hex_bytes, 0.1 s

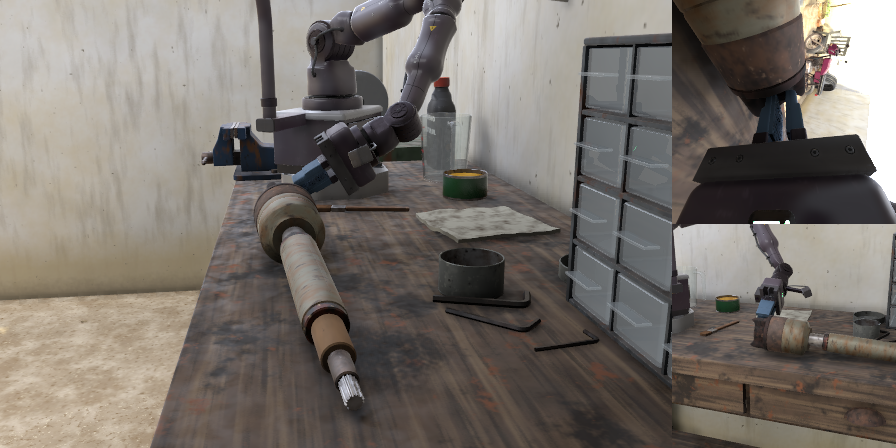R -55 195 1011, -86 50 -9, -48 -86 -14, 9. Camera 1169, -1 25 97, 100 2 0

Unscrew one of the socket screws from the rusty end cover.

80180D80190F7F07F2BF2
